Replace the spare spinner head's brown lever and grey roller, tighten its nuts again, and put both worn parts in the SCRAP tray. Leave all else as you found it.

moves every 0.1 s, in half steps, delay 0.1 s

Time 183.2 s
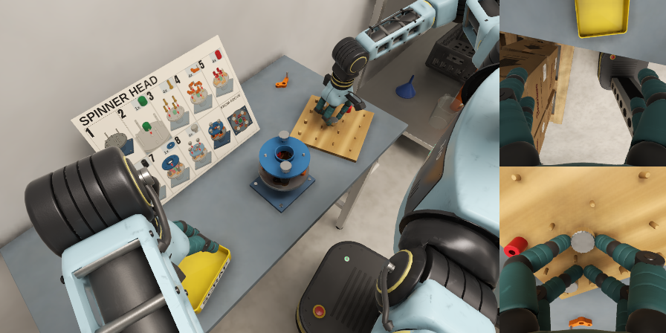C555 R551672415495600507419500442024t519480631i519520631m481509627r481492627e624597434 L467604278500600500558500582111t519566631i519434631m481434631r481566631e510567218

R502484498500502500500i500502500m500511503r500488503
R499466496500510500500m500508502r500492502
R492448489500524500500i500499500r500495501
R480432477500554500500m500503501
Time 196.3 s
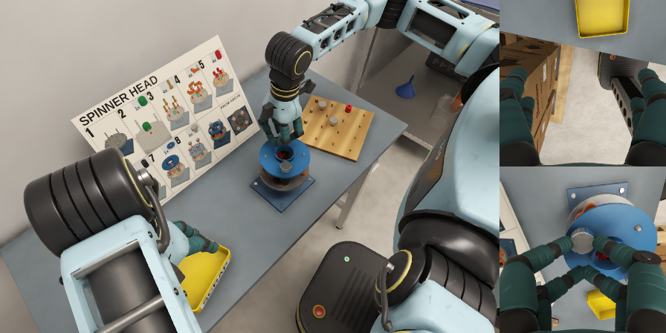C555 R510642370495600493578499438017t518484629i519516630m481505626r481497625e573590421 L467604278500600500558500582111t519566631i519434631m481434631r481566631e510567218

R527496493500334502500e495504497
R526496498500342502500e498504498
R520496501500382500500
R513496502500430502500
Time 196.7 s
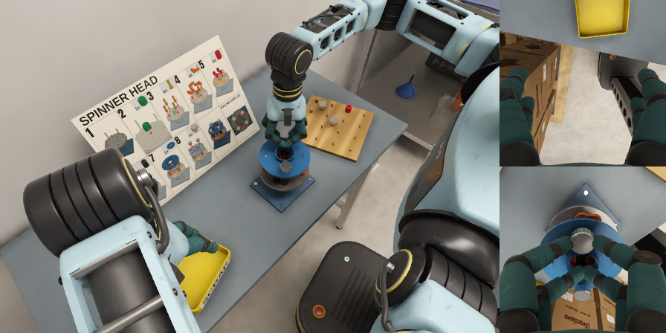C555 R513642369501600491600500509017t518484629i519516630m481505626r481497625e573591421 L467604278500600500558500582111t519566631i519434631m481434631r481566631e510567218

hold
hold
hold
hold
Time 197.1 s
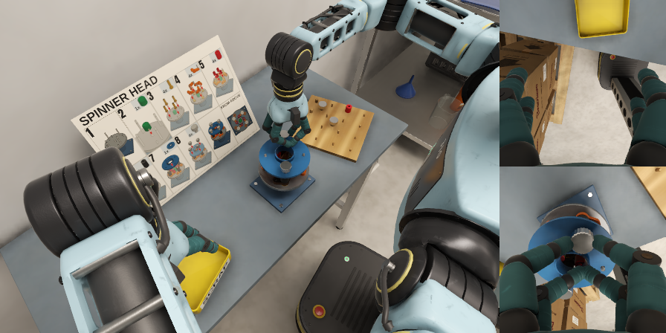C555 R514642369503600492596500529017t518484629i519516630m481505626r481497625e573591421 L467604278500600500558500582111t519566631i519434631m481434631r481566631e510567218

R502496500500502500500t501532481i499453461m500465469r500533470
R502496500500510500500t500512495i500480491m500486492r500513492
R496496503500552500500t500499500i500501500m500501500r500499500
R489494508500600502500t500497500i500503500m500503500r500497500
R488492512500638502500i500503500m500503500e509492507
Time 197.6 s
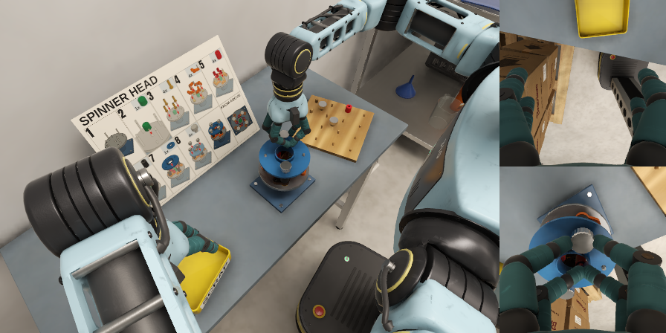C555 R514642369503600492597499523019t518482629i519517631m481506627r481495626e573591421 L467604278500600500558500582111t519566631i519434631m481434631r481566631e510567218

R489494516500658500500e509488507
R490496514500664500500t500499500e507482503
R492498512500666500500i500501500m500506502r500492502
R494500511500666500500t500499501i500502500m500509503r500489504
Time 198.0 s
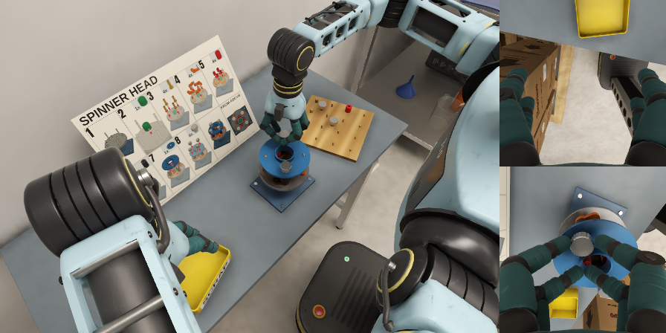C555 R511641371495600493580500439024t518480629i519520631m481509627r481493626e574588422 L467604278500600500558500582111t519566631i519434631m481434631r481566631e510567218

R496498513500666500500t500499501m500511503r500487504
R500498514500668500500t501498502m500509503r500490504e495486495
R503500516500668500500e495484495
R504500513500668500500r500496501e493484493
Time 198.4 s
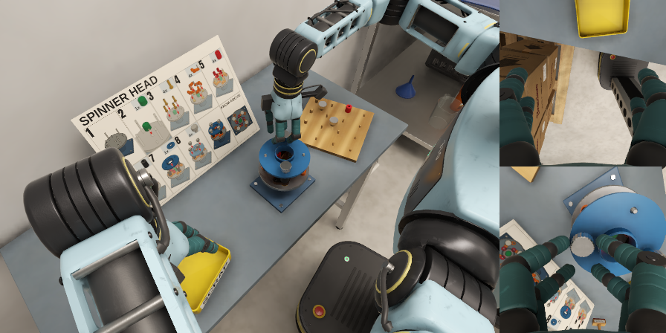C555 R510641373492600500503500400028t518478631i519522631m481520630r481481630e574587421 L467604278500600500558500582111t519566631i519434631m481434631r481566631e510567218

R508498513500666500500e493486493
R510498510500666500500m500501500
R514498510500666500500m500501500r500499500
R516500507500668502500
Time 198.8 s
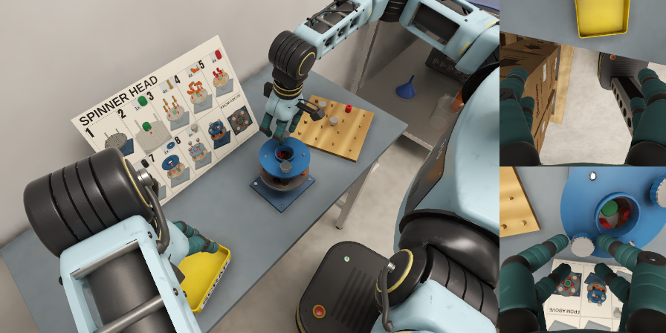C555 R511641375495600506424500435028t519477631i519522631m481522631r481478631e573585420 L467604278500600500558500582111t519566631i519434631m481434631r481566631e510567218

R517500505500668502500e493494493
R516500501500668500500e493492493
R516498497500666500500e495492495
R515498495500666500500e495494495
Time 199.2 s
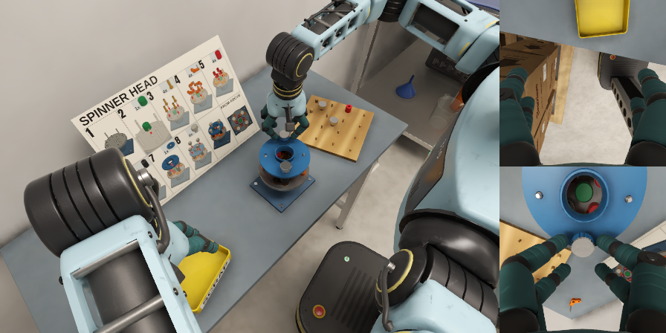C555 R513641376502600508402500519028t519477631i519522631m481522631r481478631e572584419 L467604278500600500558500582111t519566631i519434631m481434631r481566631e510567218

R515498493500666500500e497494496
R517500491500668500500e502496502
R518502489500668500500e507496505
R518504485500668500500e507496505
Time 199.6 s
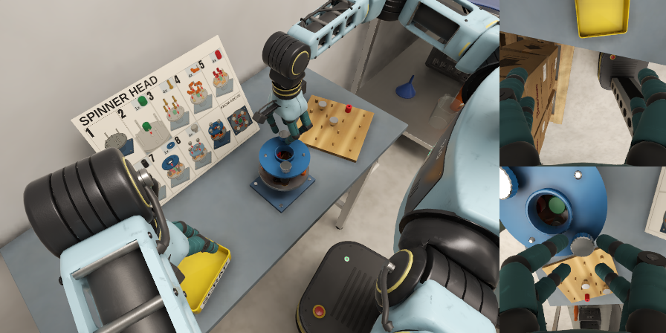C555 R515641375507600504453500588028t519477631i519522631m481522631r481478631e572583420 L467604278500600500558500582111t519566631i519434631m481434631r481566631e510567218

R513504483500658500500e507496505
R509502484500618500500
hold
hold
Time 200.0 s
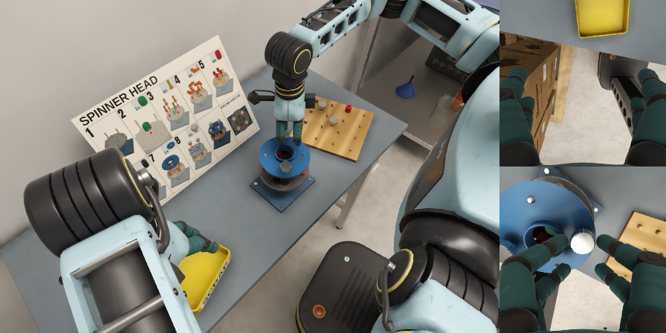C555 R517642372508600498529500596028t519477631i519522631m481522631r481478631e573582420 L467604278500600500558500582111t519566631i519434631m481434631r481566631e510567217

hold
hold
hold
Rt500506499i500496500m500496500r500504500
R502500502500498500500
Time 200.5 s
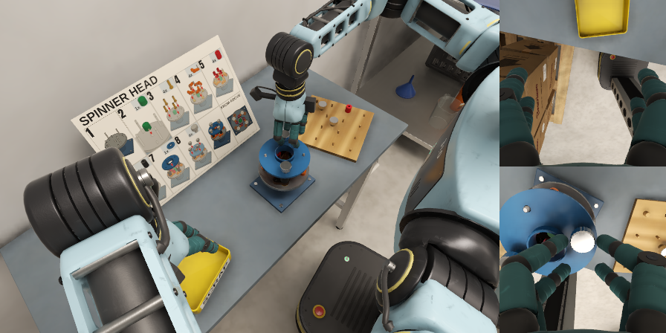C555 R517642372508600497536500593027t519478631i519522631m481522631r481478631e573582420 L467604278500600500558500582111t519566631i519434631m481434631r481566631e510567217

Rt500505500i500496500m500496500
R503500504500488500500t500499500i500496500m500496500r500504500
R504500510500448500500i500501500m500496500r500504500
R505500517500400500500t500518493i500474489m500475489r500524489
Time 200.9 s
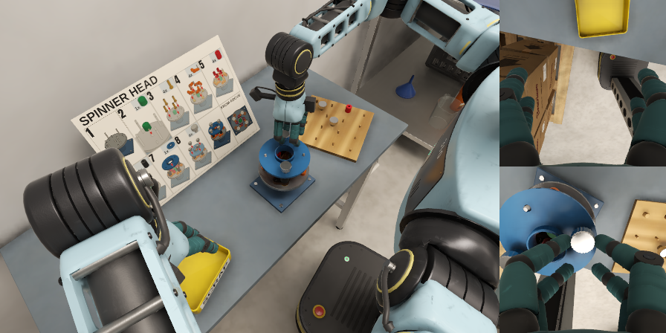C555 R517642372508600498529500596023t519480631i519519631m481517631r481483631e573583420 L467604278500600500558500582111t519566631i519434631m481434631r481566631e510567217

R502500522500362500500t500534480i500455467m500457467r500543468e500508502
R498498523500344500500t500543467i500447445m500452447r500548447e500502500
R494498523500336500500t499540471i500450450m500462459r500539460e500502500
R488498522500334500500t499539473i500450452m500463462r500538463e500502500
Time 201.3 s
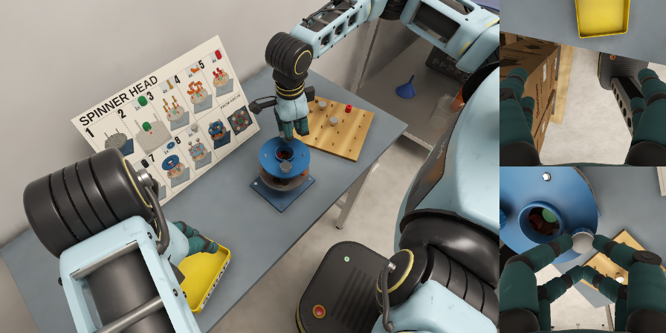C555 R517642375508600504455500589016t519484630i519516630m481504626r481495625e573584420 L467604278500600500558500582111t519566631i519434631m481434631r481566631e510567218

R485498517500334500500e500508502
R482498513500334500500e500508502
R479498510500334500500t500538474m500463463e500508502
R478498504500334500500i500450453r500537464e500502500
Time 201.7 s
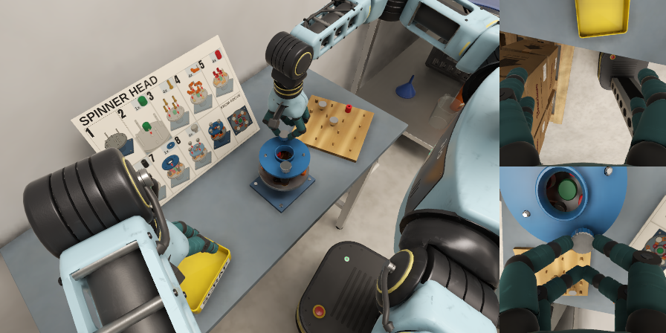C555 R514642378502600508402500521017t518484630i519517630m481504626r481495626e573585421 L467604278500600500558500582111t519566631i519434631m481434631r481566631e510567218

R477498498500334500500m500463464
R479498494500334500500
R482498487500332500500
R485498482500332500500e498510500
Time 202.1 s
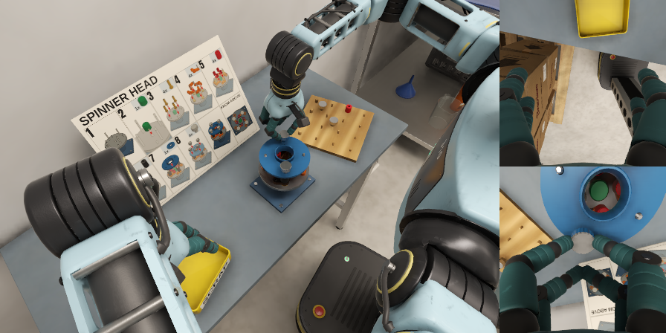C555 R510642377495600506422500437017t518484630i519517630m481504626r481495626e573586421 L467604278500600500558500582111t519566631i519434631m481434631r481566631e510567218

R490498479500332500500e498504498
R494498477500334500500t500537475i500450454r500537465
R500498476500334500500
R506498477500334500500
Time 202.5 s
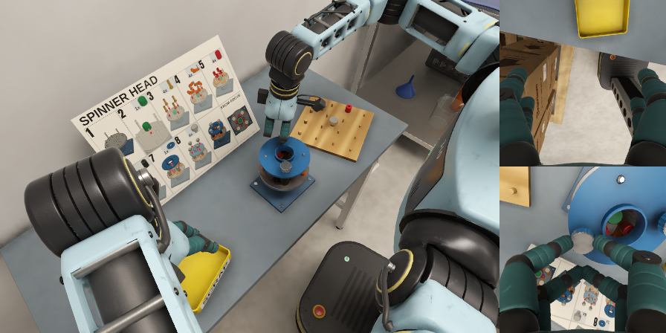C555 R508642373492600500500500400017t519484630i519517630m481504626r481495626e573587421 L467604278500600500558500582111t519566631i519434631m481434631r481566631e510567218

R510498478500332502500e498514500
R517498479500332502500e500510502
R520498484500334502500m500464465e500504500
R524498488500334500500
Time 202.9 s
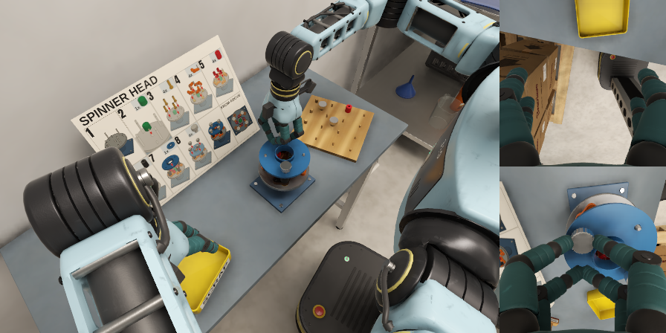C555 R510642370495600494578500438017t519484630i519517630m481504626r481495626e573589421 L467604278500600500558500582111t519566631i519434631m481434631r481566631e510567217

R525498494500334500500
R526498498500340500500
R520498501500382502500
R514498502500430502500
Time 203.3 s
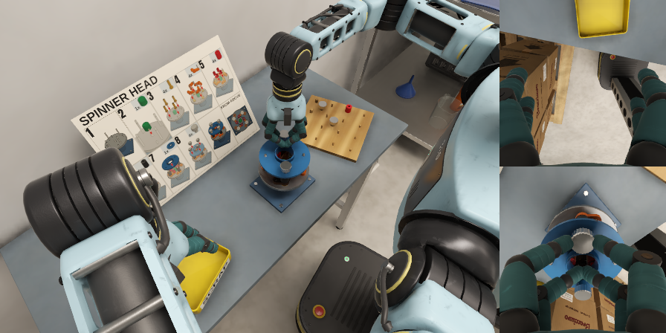C555 R513642369502600492599500516017t519484630i519517630m481504626r481495626e573591421 L467604278500600500558500582111t519566631i519434631m481434631r481566631e510567218

hold
hold
hold
hold
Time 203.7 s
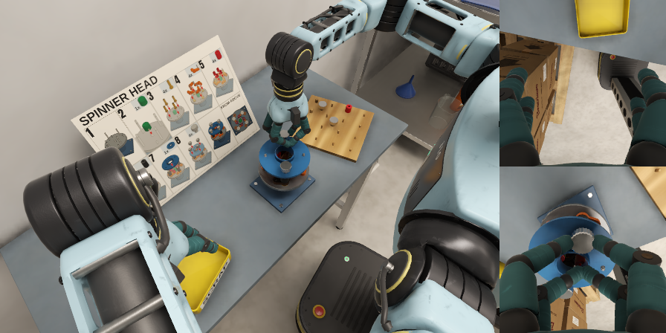C555 R514642369502600492596500529017t519484630i519517630m481504626r481495626e573591421 L467604278500600500558500582111t519566631i519434631m481434631r481566631e510567218

R502498500500502500500t500530484i500457469m500470476r500530476
R502498500500510500500t500511496i500483493m500488494r500512494
R496496503500552500500t500499500i500501500m500501500r500499500e502490502
R489494508500600500500t500497500i500503500m500503500r500497500
R486494513500640502500t500497500i500504500m500503500r500497500
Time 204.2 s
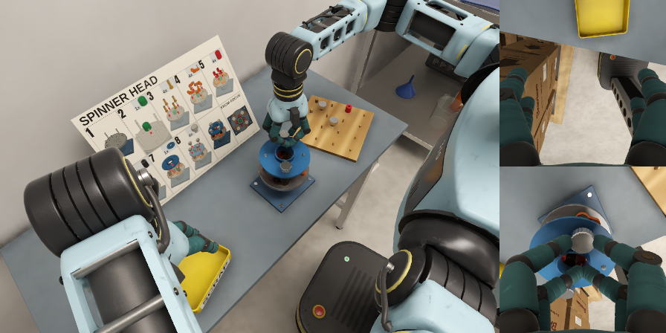C555 R514642369502600492597500523019t519482630i519518631m481505627r481494626e573591421 L467604278500600500558500582111t519566631i519434631m481434631r481566631e510567218

R489494516500658502500e512488508
R490496514500664502500i500501500e507488505
R492496514498666500500i500501500m500509502r500492502e504482501
R494498511500666500500t500499500i500501500m500511503r500489503
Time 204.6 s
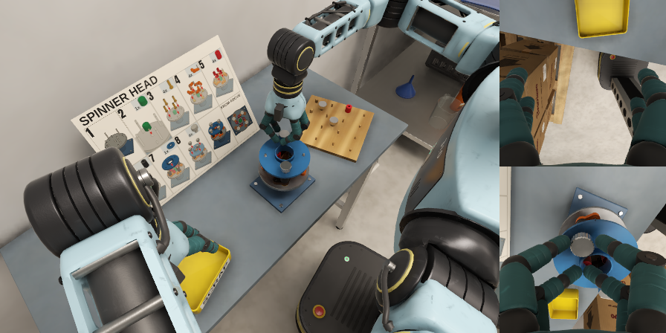C555 R511641371495600494579500439025t519479630i519521631m481508627r481491626e574588422 L467604278500600500558500582111t519566631i519434631m481434631r481566631e510566217

R496500513500666500500t500499501m500512504r500489504
R498498513500666500500t500499501r500492503
R502500514500668500500t500499501i500501500m500505502r500495502e495486495
R506498513500668502500m500503501e495486495
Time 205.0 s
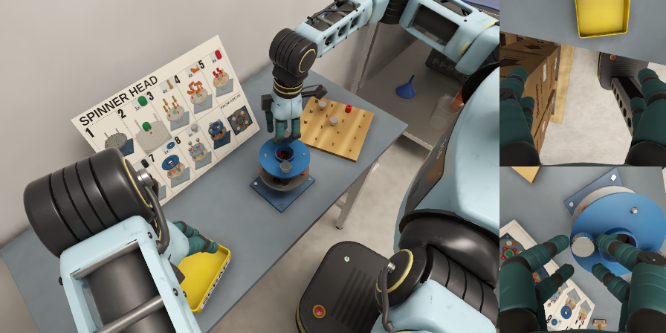C555 R510641373492600499514500401027t519478631i519522631m481519630r481481630e574587422 L467604278500600500558500582111t519566631i519434631m481434631r481566631e510567218

R508498513500668502500e493486493
R510498512500666500500e493490493
R514500510500666500500m500501500r500499500e493490493
R516500507500666500500e493492493
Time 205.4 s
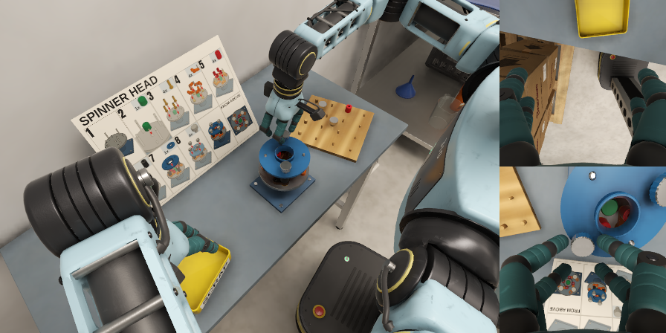C555 R511641375495600507424500435028t519478631i519522631m481522631r481478631e573585420 L467604278500600500558500582111t519566631i519434631m481434631r481566631e510567217

R517498503500668500500e493494493
R516498501500668502500e495494495
R516498497500668500500e495494495
R515500495500668500500e497494496
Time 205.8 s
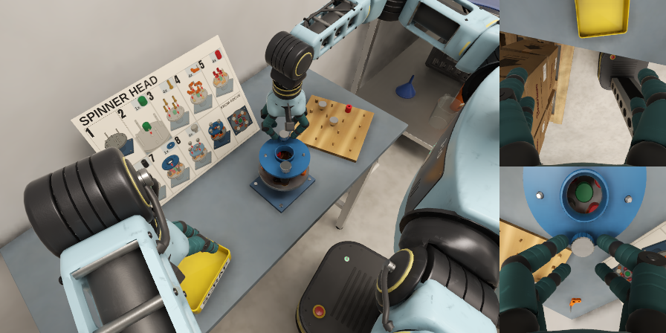C555 R513641376502600508402500519028t519478631i519522631m481522631r481478631e572583419 L467604278500600500558500582111t519566631i519434631m481434631r481566631e510567218

R515500493500666500500e500492498
R517502491500666500500
R518502489500666500500
R518504485500668500500
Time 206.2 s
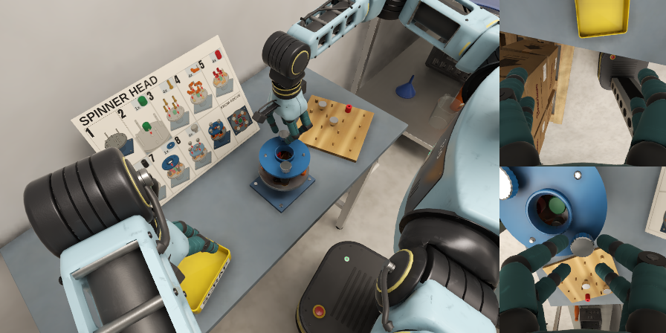C555 R515641375508600504453500588028t519478631i519522631m481522631r481478631e572583419 L467604278500600500558500582111t519566631i519434631m481434631r481566631e510567218

R513502482500660500500e507496505
R508502486500618500500e504492501
R505500491
R503500495500528500500
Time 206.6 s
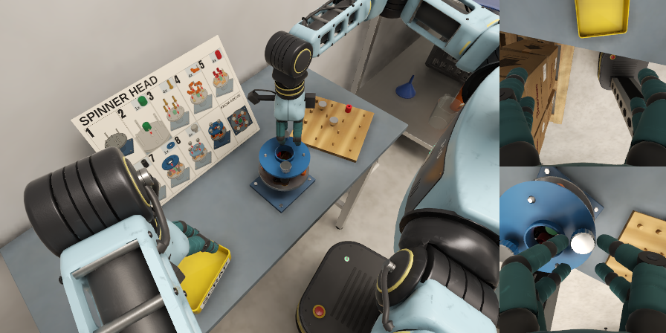C555 R517642372508600497529500596028t519478631i519522631m481522631r481478631e573582420 L467604278500600500558500582111t519566631i519434631m481434631r481566631e510567218

hold
hold
hold
Rt500506500i500496500m500495500r500504500
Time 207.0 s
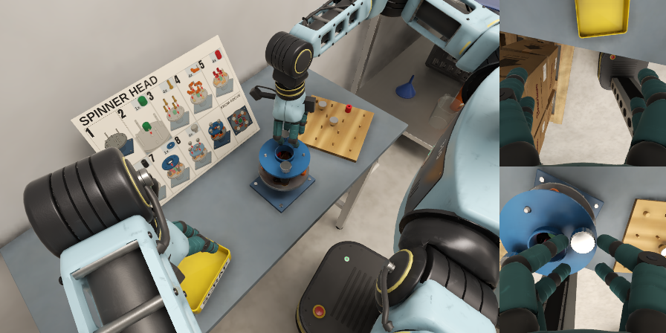C555 R517642372508600497536500593028t519478631i519522631m481522631r481478631e573582420 L467604278500600500558500582111t519566631i519434631m481434631r481566631e510567218

R504500501500498500500
Ri500496500m500495500r500504500
R505500503500488500500t500500499i500496500m500495500r500504500
R506500509500448500500t500510497i500488496m500488496r500512496
R505498517500400500500t500527486i500464479m500465478r500535479
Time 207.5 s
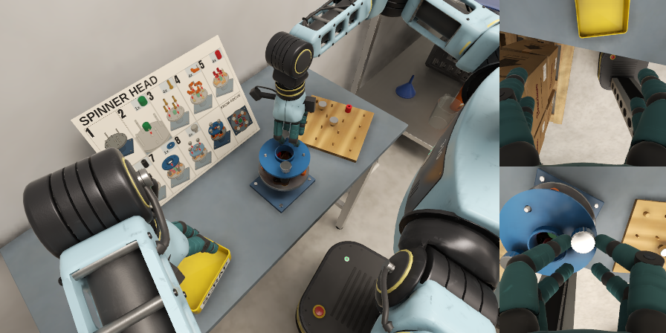C555 R517642372508600497533500594022t519481631i519519631m481516631r481482631e573582420 L467604278500600500558500582111t519566631i519434631m481434631r481566631e510567218

R504498522500362500500t500540473i500450456m500453456r500548457
R498498525500342500500t500540471i500450453m500460459e498506500
R494498525500336500500t500537475i500451458m500465467r500536468e500500500
R488498522500334500500t500536477i500452460m500466470r500534470
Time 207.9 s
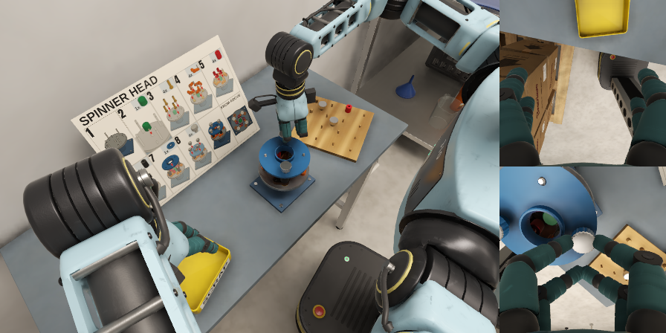C555 R517642375508600503465500594017t519484630i519517630m481504625r481495626e573583420 L467604278500600500558500582111t519566631i519434631m481434631r481566631e510567218

R483498519500334500500t500535478i500453461m500467471r500534471
R480498514500334500500i500453462
R477498508500334500500t499534479i500454463m500467472r500533473e498508500
R476498502500334500500m500468473e500506502
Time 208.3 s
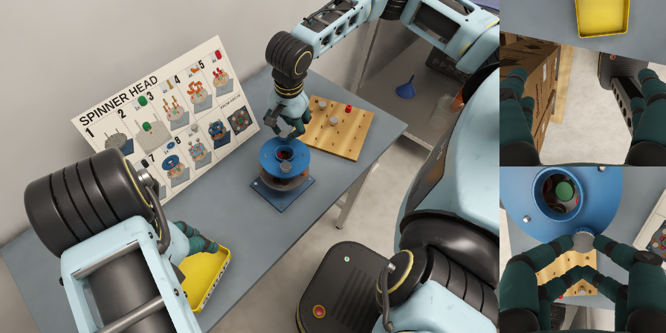C555 R514642378503600508405500531017t519484630i519517630m481504626r481495626e573584420 L467604278500600500558500582111t519566631i519434631m481434631r481566631e510567218

R477498498500334500500i500454464r500532473e500500500
R478498492500334500500t500533480i500455465r500532474
R482498487500332500500m500469474r500531474
R485498482500332500500
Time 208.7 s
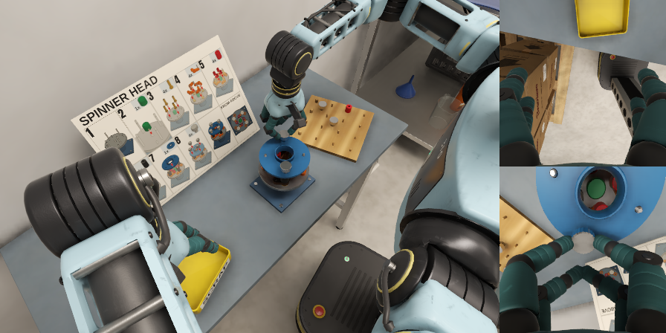C555 R510642377496600507416501446017t518484630i519517630m481504626r481495626e573585420 L467604278500600500558500582111t519566631i519434631m481434631r481566631e510567218

R490498479500332500500e500510502
R494498477498334500500t500532481i500455466m500469475r500531475e500510502
R500498476500334500500e500510502
R506498475500334500500e500512502
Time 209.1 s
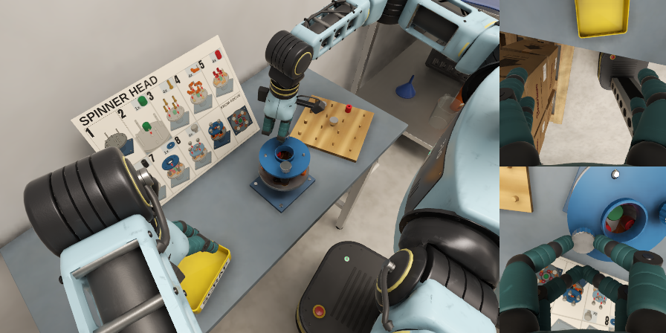C555 R508642374492600501490500401017t518484630i519517630m481504626r481495626e573587421 L467604278500600500558500582111t519566631i519434631m481434631r481566631e510567218

R512498476500334502500e500508500
R517498479500332502500
R521496482500332500500
R526496487500332500500
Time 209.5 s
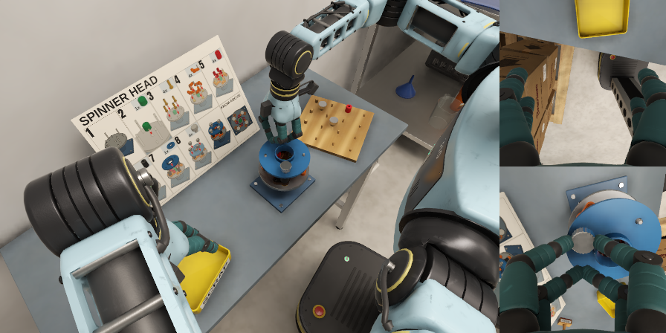C555 R509642370494600494571500429017t518484630i519517630m481504626r481495626e573589421 L467604278500600500558500582111t519566631i519434631m481434631r481566631e510567218

R527498493500334500500e500510502
R528498497500342500500e498506498
R522498500500384500500t500532482i500456467m500470476r500530476
R514498502500432500500
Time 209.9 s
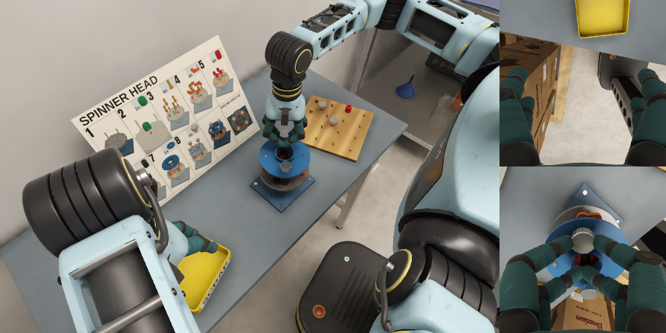C555 R513642369500600492600500499017t518484630i519517630m481504626r481495626e573590421 L467603278500600500558500582111t519566631i519434631m481434631r481566631e510567217

hold
hold
hold
Rr500530477
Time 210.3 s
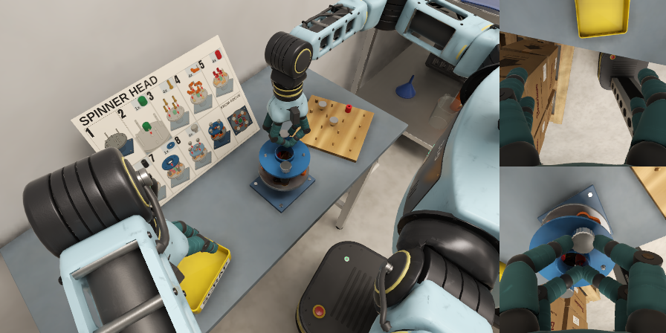C555 R514642369503600492596500529017t518484630i519517630m481504626r481495626e573590421 L467604278500600500558500582111t519566631i519434631m481434631r481566631e510567218

Rt500525488i500464478m500476483r500524484
Rt500509497i500486495m500491496r500509496
R502498502500510502500t500499500i500501500m500501500r500499500
R497496505500552502500t500497500i500503500m500503500r500497500
R492494510500600500500t500496500i500504500m500504500r500496500
R488494512500640500500e507492505
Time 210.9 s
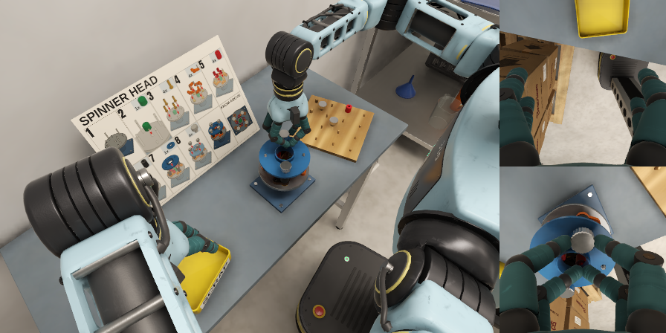C555 R514641369502600492597500523022t518481631i519519631m481507627r481493627e573590421 L467604278500600500558500582111t519566631i519434631m481434631r481566631e510567218

R488494514500658500500i500501500e509484505
R490496512500664500500m500506501r500495501e507482503
R490498512500666500500i500501500m500509503r500492503e504484501
R492498512500666500500m500510503r500490503e502484500
